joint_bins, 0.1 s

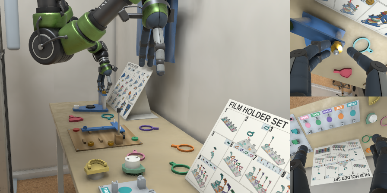R joints 38 -4 135 -35 -105 -138, 301 -469 393, 0 1 -100, 14 99 1, 126, tips 0 -75 146, 12 74 147, -12 74 147. L joints 50 24 52 32 -98 57, 425 554 127, -2 2 -100, 32 -95 -3, 33, tips 0 26 146, 12 -24 146, -12 -24 147. Torso joints 831. Base. Camera 17 -1170 481, 35 91 -22, 94 -35 3

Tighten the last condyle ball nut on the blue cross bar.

128 128 128 128 128 128 255 128 128 128 128 128 128 128 128 128 129 120 140 133 149 162 66 128 128 128 128 128 128 128 128 128 128 128 128 128
